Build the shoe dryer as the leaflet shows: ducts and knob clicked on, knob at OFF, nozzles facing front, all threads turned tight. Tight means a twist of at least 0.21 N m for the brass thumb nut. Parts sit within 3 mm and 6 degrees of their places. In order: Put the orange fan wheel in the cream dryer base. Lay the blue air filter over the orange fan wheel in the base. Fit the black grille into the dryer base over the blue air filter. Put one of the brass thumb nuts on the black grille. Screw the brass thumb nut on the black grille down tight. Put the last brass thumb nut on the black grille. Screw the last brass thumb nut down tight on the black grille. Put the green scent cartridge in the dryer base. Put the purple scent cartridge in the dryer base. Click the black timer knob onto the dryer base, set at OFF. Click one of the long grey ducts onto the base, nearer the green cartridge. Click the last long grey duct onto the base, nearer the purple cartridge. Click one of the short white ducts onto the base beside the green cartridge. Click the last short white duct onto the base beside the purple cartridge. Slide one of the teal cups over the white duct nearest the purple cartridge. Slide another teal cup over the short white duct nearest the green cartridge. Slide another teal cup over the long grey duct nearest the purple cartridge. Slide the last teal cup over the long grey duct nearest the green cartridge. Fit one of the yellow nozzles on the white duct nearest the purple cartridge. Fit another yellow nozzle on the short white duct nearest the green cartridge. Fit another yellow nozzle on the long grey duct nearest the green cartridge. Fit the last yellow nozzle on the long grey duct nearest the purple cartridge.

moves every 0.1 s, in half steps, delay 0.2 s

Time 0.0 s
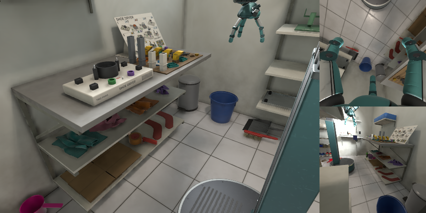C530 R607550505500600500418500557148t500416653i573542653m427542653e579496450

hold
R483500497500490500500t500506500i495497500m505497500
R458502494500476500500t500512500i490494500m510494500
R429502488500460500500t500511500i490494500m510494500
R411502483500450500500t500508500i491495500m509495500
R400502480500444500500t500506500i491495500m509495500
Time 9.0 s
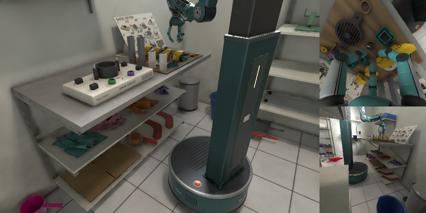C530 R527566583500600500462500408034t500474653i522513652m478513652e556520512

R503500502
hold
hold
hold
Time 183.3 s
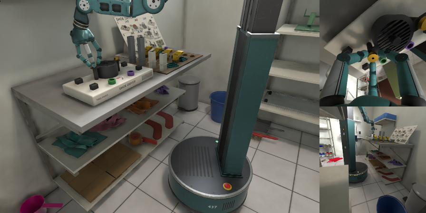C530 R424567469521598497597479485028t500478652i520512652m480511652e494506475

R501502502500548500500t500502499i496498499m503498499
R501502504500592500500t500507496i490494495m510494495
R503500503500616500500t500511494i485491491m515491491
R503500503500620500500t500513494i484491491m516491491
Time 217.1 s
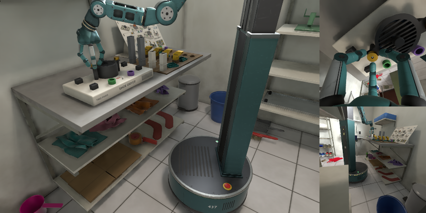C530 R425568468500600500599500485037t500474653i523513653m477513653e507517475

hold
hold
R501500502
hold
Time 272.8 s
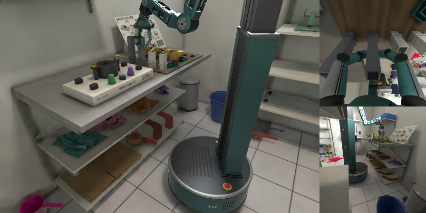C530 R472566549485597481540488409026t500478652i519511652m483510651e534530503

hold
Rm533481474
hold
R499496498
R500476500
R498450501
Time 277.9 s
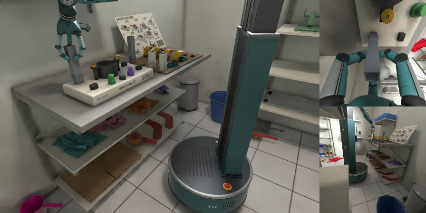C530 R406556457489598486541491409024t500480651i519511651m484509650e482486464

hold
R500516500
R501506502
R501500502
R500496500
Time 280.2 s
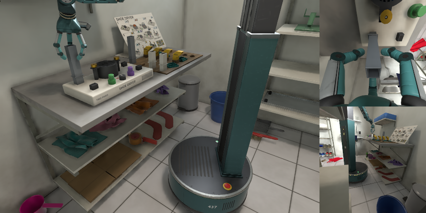C530 R406555457490598486541491409047t500468652i528516652m473515653e483489465

R500448500
R500420500
R505410505
R526426528
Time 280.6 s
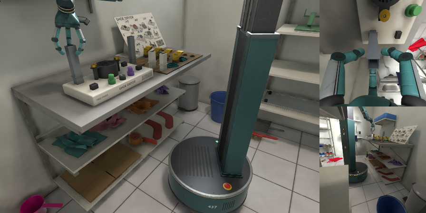C530 R406548457490598486541491409047t500468653i528516653m473516653e484490465

R550454553
R568480573498500499500
R581496590
R590508600498500501500
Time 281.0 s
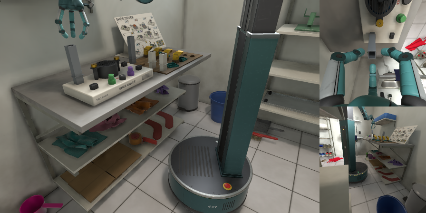C530 R413533464489598485541491409047t500468653i528516653m473516653e487496468

R592512601
R594512599
R592510599499500498500
R592510601
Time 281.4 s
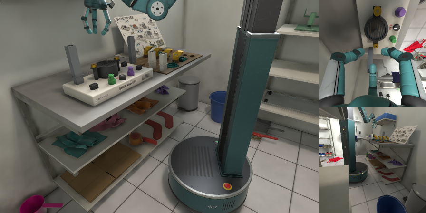C530 R432534485488598484541490409047t500468653i528516653m473516653e499513479

R592512601498500501500
R586512603
R579510607
R564510613498502499500
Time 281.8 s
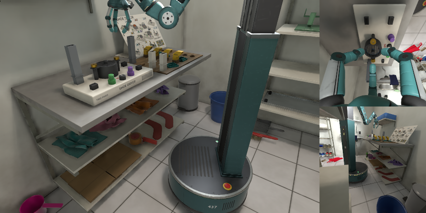C530 R452536506487598483541489409047t500468653i528516653m473516653e512523490

R544510623498502501500
R521510629
R497508632500500500500
R476510625
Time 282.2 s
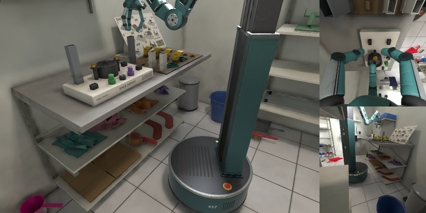C530 R464538531486597481540488409047t500468653i528516653m473516653e521526501

R461514616501500502500
R462524589
R476536548
R488534516
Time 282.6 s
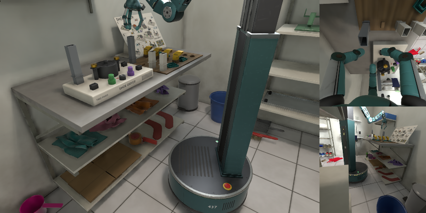C530 R459541557486597480541487410047t500468653i528516653m473516653e517519515

R494518502
hold
hold
hold
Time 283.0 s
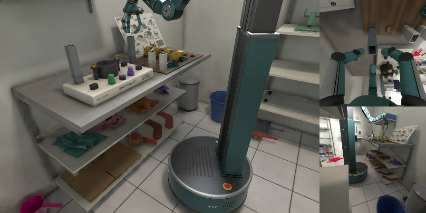C530 R456547561486597480541488409047t500468653i528516653m473516653e517517518

R498516501
R498534501
R498548501
R498554501
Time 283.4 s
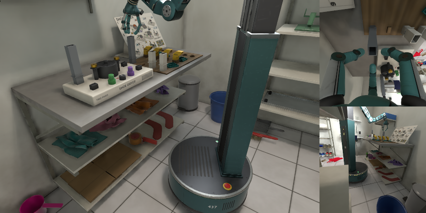C530 R456549561486597481541488409047t500468653i528516653m473516653e517518517

R500554500
R500552500
R500542500
R500530500
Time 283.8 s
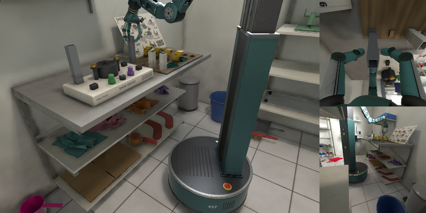C530 R456559561486597481541488409047t500468653i528516653m473516653e519520515

R502516499
hold
R500500500
hold
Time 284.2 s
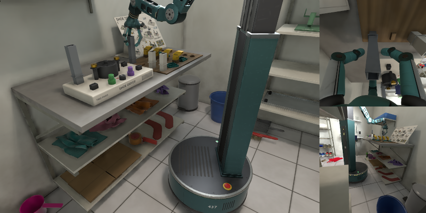C530 R456566561486597481541488409047t500468653i528516653m473516653e520521514

Rt500503500i497498500m503499500
Rt500509500i493496500m507496500
Rt500512500i489494500m510494500
Rt500512500i489494500m511494500
Rt500507497i490494496m510494496
Rt500518490i476486485m523487485
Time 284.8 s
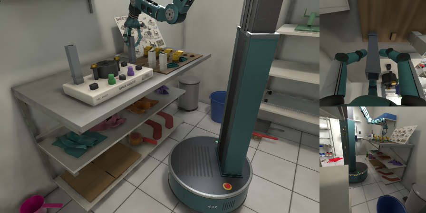C530 R456566561486597481541488409033t500476653i522513653m478513653e521521514

Rt500528482i465480472m534480473
Rt500530482i465480472m534481473
Rt500529482i465479472
Rt500529482i465479472
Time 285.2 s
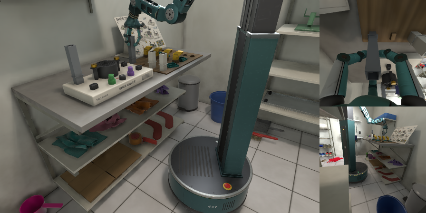C530 R456566561486597481541488409025t500479652i519511652m482510651e521521514

hold
R499496498
R500476500
R499450498
R501426489
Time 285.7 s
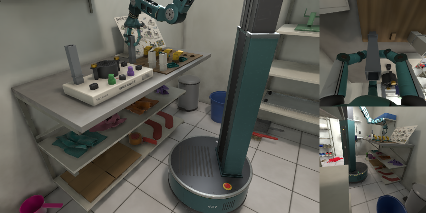C530 R456565561486597481541488409025t500479651i519511652m483510651e520521514

R509416471498500501500t500529482i464478471m527484480
R518432431i465478471
R526454391i465478471m526484481
R516466369i465478471
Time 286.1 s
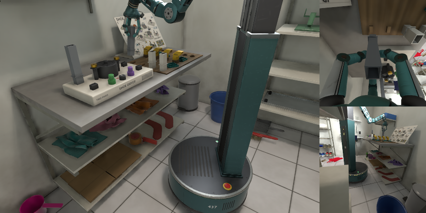C530 R457550557485597481540489409022t500479651i519511652m486508649e519520515

R496468366499498498500i465477471
R467470379i465477471
R445476397498498499500i465477470
R449502429i465477470
